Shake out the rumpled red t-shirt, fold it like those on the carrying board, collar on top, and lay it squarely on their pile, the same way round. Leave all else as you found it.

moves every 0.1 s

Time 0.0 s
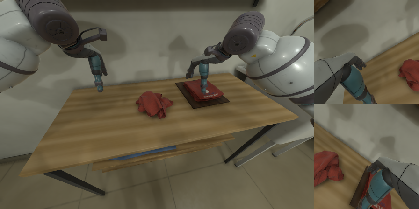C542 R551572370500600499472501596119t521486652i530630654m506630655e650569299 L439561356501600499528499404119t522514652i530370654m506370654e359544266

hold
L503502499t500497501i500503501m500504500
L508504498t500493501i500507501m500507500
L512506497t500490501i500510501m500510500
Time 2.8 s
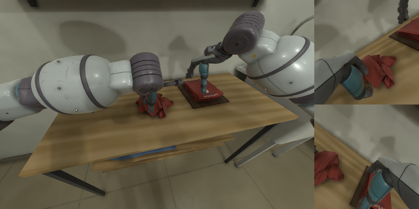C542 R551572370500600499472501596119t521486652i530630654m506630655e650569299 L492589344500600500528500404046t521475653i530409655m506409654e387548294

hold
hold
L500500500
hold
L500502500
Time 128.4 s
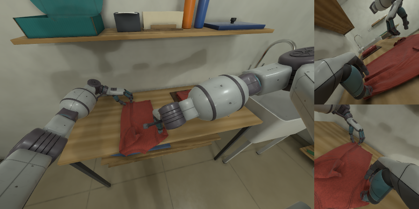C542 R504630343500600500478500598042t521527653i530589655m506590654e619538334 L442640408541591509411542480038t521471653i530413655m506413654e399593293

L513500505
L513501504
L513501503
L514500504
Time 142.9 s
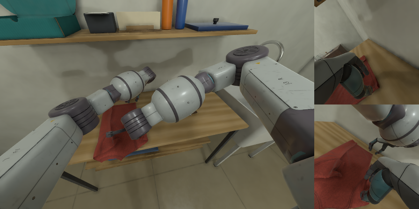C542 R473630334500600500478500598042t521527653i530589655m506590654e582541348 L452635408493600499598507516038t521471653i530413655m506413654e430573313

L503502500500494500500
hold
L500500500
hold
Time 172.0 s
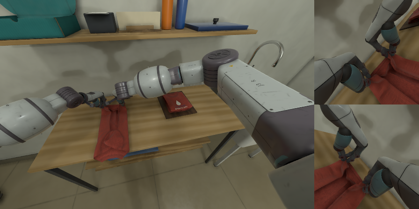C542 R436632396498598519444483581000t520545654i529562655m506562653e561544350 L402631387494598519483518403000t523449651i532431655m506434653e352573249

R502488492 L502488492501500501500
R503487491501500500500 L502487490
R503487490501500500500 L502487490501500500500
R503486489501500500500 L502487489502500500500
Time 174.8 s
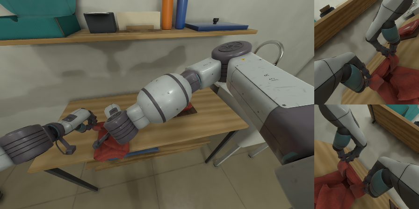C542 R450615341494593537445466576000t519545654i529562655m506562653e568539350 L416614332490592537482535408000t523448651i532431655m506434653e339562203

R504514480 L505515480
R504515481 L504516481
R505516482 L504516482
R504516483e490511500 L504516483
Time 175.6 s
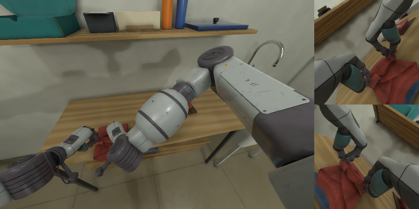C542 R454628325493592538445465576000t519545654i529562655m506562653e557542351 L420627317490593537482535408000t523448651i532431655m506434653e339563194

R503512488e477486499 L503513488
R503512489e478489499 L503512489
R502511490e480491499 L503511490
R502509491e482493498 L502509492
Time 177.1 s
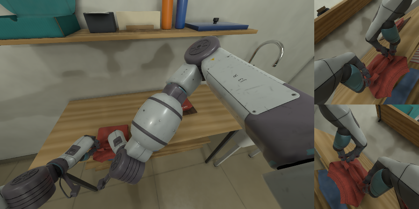C542 R455634319494593537445466576000t519545654i529562655m506562653e545536350 L421634310489592539482536409000t523448651i532431655m506434653e339564190

R500499499 L501502494510500502500
L501502494511500502500
L501502494513500503500m500506497
L502502494514500503500
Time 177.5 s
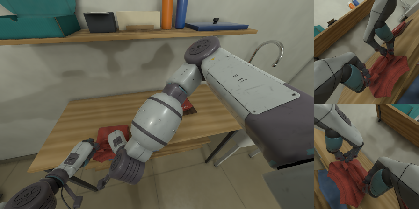C542 R455634319494592537445466576000t519545654i529562655m506562653e545536350 L421634309486583553480550416000t523448651i532431655m506434653e340566186

L502502493515500503500
L502503493516500503500e503509497
R500500501 L502503493516500504500
R500500501 L501503494516500504500
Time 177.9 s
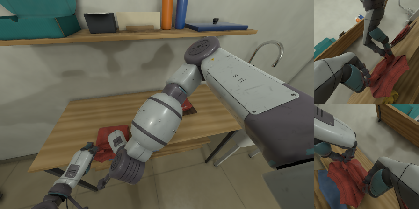C542 R455634319494592538445465576000t519545654i529562655m506562653e545536350 L422635307482568571477567430000t523448651i532431655m506434653e341570184

L502504494515500503500
L502504494514500503500
L501503495513500503500
L501503495513500503500
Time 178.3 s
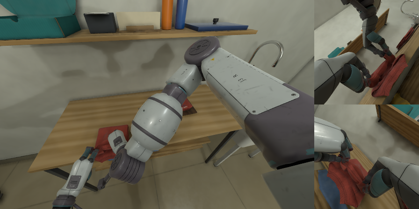C542 R455634319494593537445466576000t519545654i529562655m506562653e545536350 L422635305479551584474580445000t523448651i532431655m506434653e343577184

L501502496511500502500
L501502497508500502500
L500501499505500501500
hold
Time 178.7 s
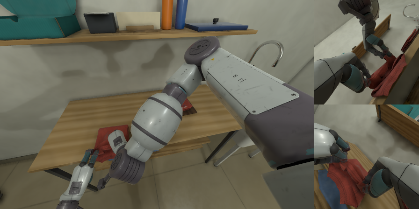C542 R455634319494593537445466576000t519545654i529562655m506562653e545536350 L423635303478539590471585456000t523448651i532431655m506434653e345581184

L500500500
hold
Rm500494497
Rt504521492i500491496m500501499 Lt501489495i498511495m500500498
Rt503501498i500508500m500513501 Lt499507501i498496499m500489501
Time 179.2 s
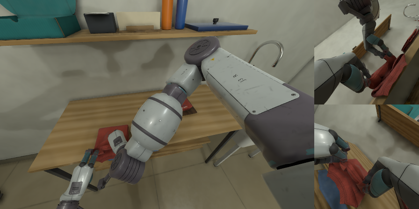C542 R455634319494592538445466576000t519545654i529562655m506562653e545536350 L423635303478539590471585456000t523448651i532431655m506434653e345581184

Rt502487500i500519501m500516501 Lt499520503i498485500m500482502
Rt502483500i500521499m500520501 Lt499523503i499484500m500483502
Ri500518499 Lm500491501
Rt500495500i500507499 Lt500506500i500496500m500497500
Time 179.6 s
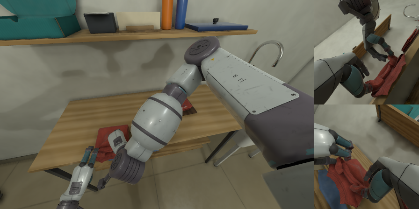C542 R455634319494592538445466576032t522531653i530584654m506584654e545536350 L423635303478539590471585456033t521469653i530415654m506415655e345581184

Ri500501500m500502500
Lt500499500
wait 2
R500499500499500500500 L500500499
R500499499 L500499497
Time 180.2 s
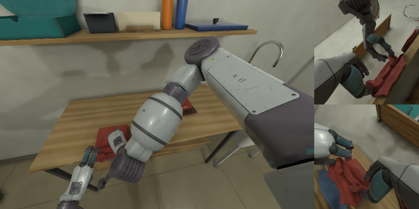C542 R455634319494593537445466576035t522530653i530585654m506586654e545536350 L423635303478539590471585456034t521469653i530415654m506415655e345581184

R501500497498500500500 L501499495499500500500
R501501496 L501500494498500500500
R501500495498500499500 L501500494
R501500494497500499500 L501500493499500500500
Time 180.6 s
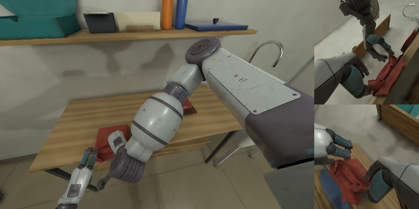C542 R456634318494594535444468577035t522530653i530585654m506586654e545536350 L423635301478540589471584455034t521469653i530415654m506415655e345580183

R502500493496500499500 L501499492498500499500
R502501492496500499500 L502499492498500499500
R503500490495500499500 L502500491497500500500
R503501489494500499500 L501501490496500499500
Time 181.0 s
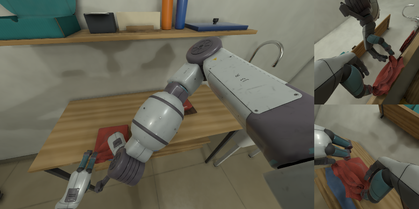C542 R457635314496595530444473578035t522530653i530585654m506586654e546536350 L424635298479543588472584453034t521469653i530415654m506415655e344577181

R504501488495500499500 L501501490496500499500
R504501486495500499500 L501501490497500499500
R504500486495500499500 L500502491497500500500
R504501487495500499500 L500502491497500500500
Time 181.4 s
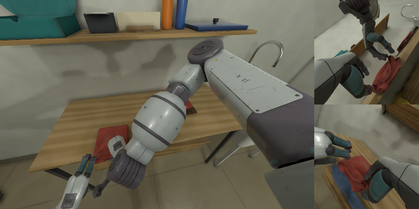C542 R458635308497598522444480580035t522530653i530585654m506586654e548537350 L424636293479548585473581448034t521469653i530415654m506415655e344574179

R503501488496500499500 L501501492498500499500
R503501490497500499500 L501501493498500499500
R502500494498500500500
R501500498499500500500
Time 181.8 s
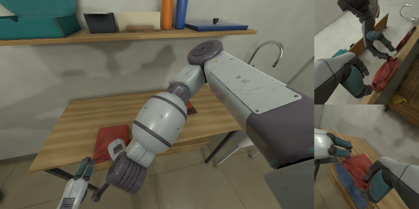C542 R460635304498599517444485581035t522530653i530585654m506586654e548538350 L425636290480551584474579445034t521469653i530415654m506415655e343572178

hold
hold
hold
R499500501 L499500501 B499500500
R499500503 L499500502 B498500500
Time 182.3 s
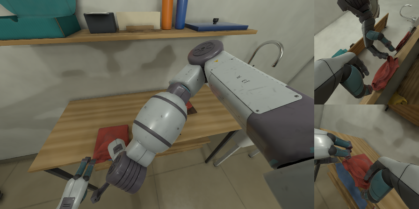C542 R460635303498599516444486581035t522530653i530585654m506586654e548538350 L424636290480551584474579445034t521469653i530415654m506415655e343572178

R499500504 L499500503 B496500500
R499500504 L499500505 B495500500
R499500505 L498499506 B494500500
R498500507 L498499507 B492500500
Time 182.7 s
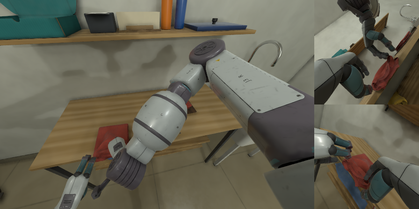C542 R459635306498599516444486581035t522530653i530585654m506586654e549538351 L424636292480551584474579445034t521469653i530415654m506415655e343573179

R497500509 L498500509 B491500500
R497499510 L498500510 B490500500
R497499511 L497500511 B488500500
R497500512 L496500512 B487500500
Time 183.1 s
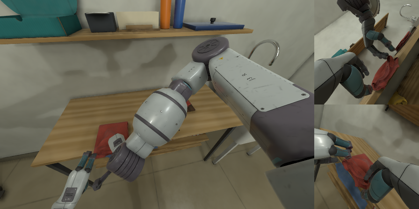C542 R458635310499599516444486581035t522530653i530585654m506586654e551536351 L422636297480551584474579445034t521469653i530415654m506415655e343574180

R496500513 L496500512e499501507 B486500500
R496500514 L497500513 B486500501
R496500514 L496499515 B485500501
R496500515 L496500515 B485500500
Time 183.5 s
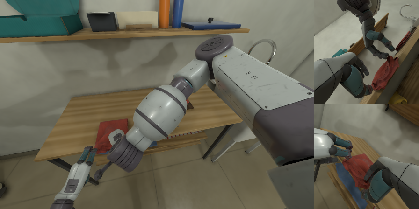C542 R456636316499599516444486581035t522530653i530585654m506586654e554535350 L421636302480551584474579445034t521469653i530415654m506415655e343575182

R495499515 L496500515 B484500500
R495499515 L496499515 B483500500
R496500516 L495499515 B483500500
R496500516 L495500515 B484500500
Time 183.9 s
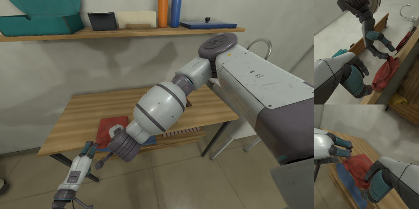C542 R454635324499599516444486581035t522530653i530585654m506586654e556533351 L418636310480551584474579445034t521469653i530415654m506415655e343577186

R496500516 L496500516 B484500500
R495500516 L496500516 B484500500
R496500515e503494500 L496500515 B484500500
R496499514 L496500514 B484500500
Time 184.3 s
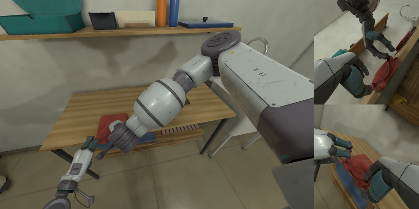C542 R452635330498599516444486581035t522530653i530585654m506586654e558532350 L417636316480551584474579445034t521469653i530415654m506415655e344579187

R496500513 L496499514 B485500500
R496500513 L496499513 B486500501
R496500514 L496500513 B487500501
R496500512 L497501512e500502508 B488500500
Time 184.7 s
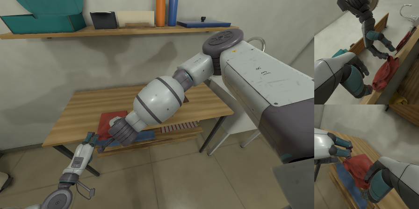C542 R450635336498599516444486581035t522530653i530585654m506586654e559531351 L415636323480551584474579445034t521469653i530415654m506415655e344580190

R497500510 L497500511 B489500500
R498500510 L497500509 B490500500
R498500509 L498500508 B491500500
R498500507 L499500507 B492500500
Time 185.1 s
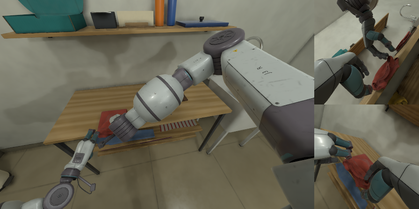C542 R449635340498599516444486581035t522530653i530585654m506586654e559530351 L414636327480551584474580445034t521469653i530415654m506415655e344581193

R498500506 L498500506 B494500500
R499500505 L498500504 B496500500
R499500503 L499501503 B497500500
hold
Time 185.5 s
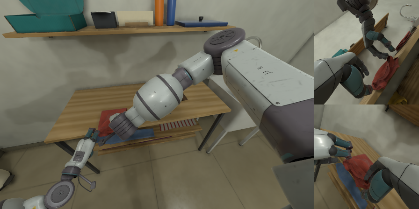C542 R449635342498599516444486581035t522530653i530585654m506586654e560530350 L413636328480551584474579445034t521469653i530415654m506415655e344582193

R500500500 L500500501
hold
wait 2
R500500500
hold
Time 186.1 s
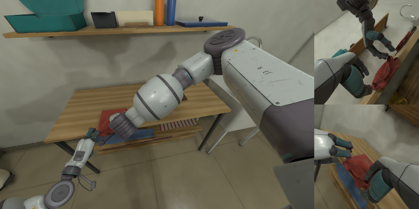C542 R449635342498599516444486581035t522530653i530585654m506586654e560530350 L413636328480551584474579445034t521469653i530415654m506415655e344582193

hold
R502499494t500496500i500504500m500504500
R504498488t500492500i500508500m500507500
R505498485t500492500i500508500m500508500
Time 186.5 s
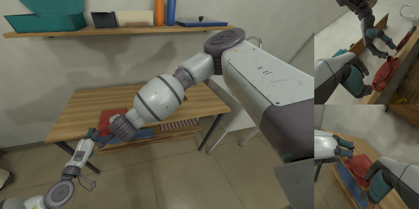C542 R450634338498599516444486581045t521525653i530591654m506591654e560530350 L413636328480551584474579445034t521469653i530415654m506415655e344582193

R505498483
R505497484
R504498487
R503499492
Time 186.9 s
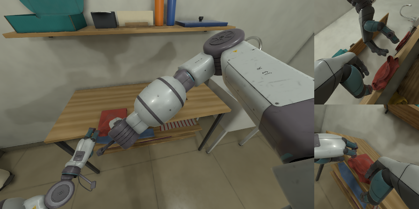C542 R452634332498599516444486581052t521522653i530594654m506594654e560531350 L413636328480551584474580445034t521469653i530415654m506415655e344582193

hold
hold
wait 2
R499502499498501501500e500499500
R499506497495502503500e503502500
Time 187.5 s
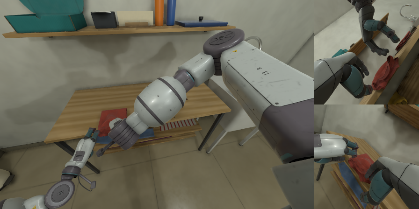C542 R452634332498599515444486582052t521522653i530594654m506595654e559531350 L413636328480551584474579445034t521469653i530415654m506415655e344582193

R499510494492503505500e505505500
R500514492488505506500e509511500
R499517489485507508500e513512501
R499518487481509510500e516513500
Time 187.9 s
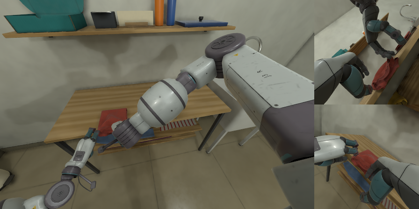C542 R451640327489599499451496587052t521522653i530594654m506595654e563534350 L413636328480551584474579445034t521469653i530415654m506415655e344582193

R499519485478511511500e517516499
R499520482475513512500e521519499
R498519481473514513500e522521498
R499517482470517514500e525520497
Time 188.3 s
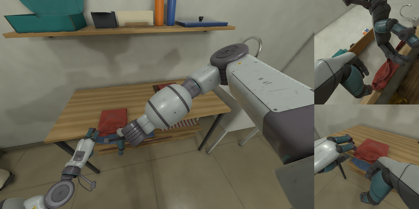C542 R450648318469589468467522592052t521522653i530594654m506595654e571542350 L413636328480551584474579445034t521469653i530415654m506415655e344582193

R500514482468519514500e526522495
R500512483466520513500e527524494
R501509486464522513500e528524493
R503506489462523513500e529524491
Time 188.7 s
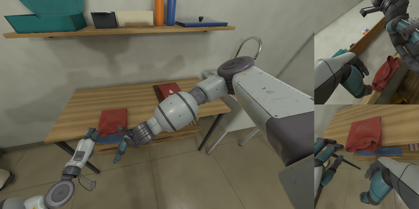C542 R448652310440557444486562577052t521522653i530594654m506595654e582552348 L413636328480551584474579445034t521469653i530415654m506415655e344582193

R505503493462524513500e530522490
R507502498461524512500e529521489
R509501501461523511500e528521488
R511499506462523511500e528520487
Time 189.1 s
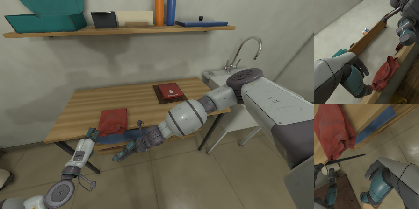C542 R449651308414511451493594534052t521522653i530594654m506595654e594561343 L413636328480551584474579445034t521469653i530415654m506415655e344582193

R513499509463522510500
R516499511465520510500
R518500514467519510500e524514486
R519501515469517510500e521512487
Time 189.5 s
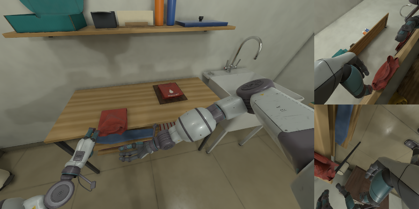C542 R455649313404482479484598491052t521522653i530594654m506595654e606569337 L413636328480551584474579445034t521469653i530415654m506415655e344582193

R519501515472515509500e519511487
R520502514475513508500e518510488
R519502514478511508500e516508489
R517502511481509507500
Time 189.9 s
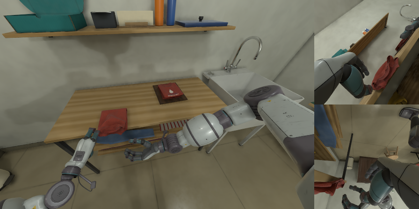C542 R464649322407467514464582455052t521522653i530594654m506595654e614573332 L413636328480551584474579445034t521469653i530415654m506415655e344582193

R515501510485508506500
R512502507489506505500
R508501505493504503500
R504501502496502502500
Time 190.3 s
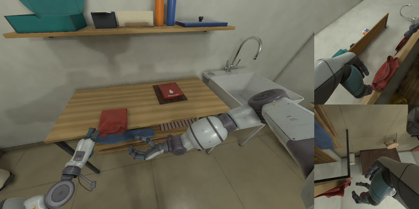C542 R470650326411465529454570445052t521522653i530594654m506595654e617575329 L413636328480551584474579445034t521469653i530415654m506415655e344582193

hold
R500500500
hold
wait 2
R497498499498501501500
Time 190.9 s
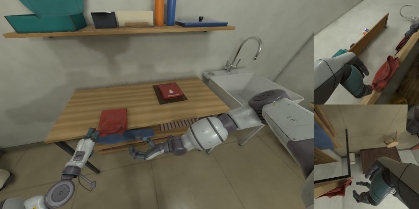C542 R470650327412464530453569445052t521522653i530594654m506595654e618575329 L413636328480551584474579445034t521469653i530415654m506415655e344582193

R492493497493502504500
R485488495487503508500
R479482495481505512500e486515503
R475478495475507516500e482520503
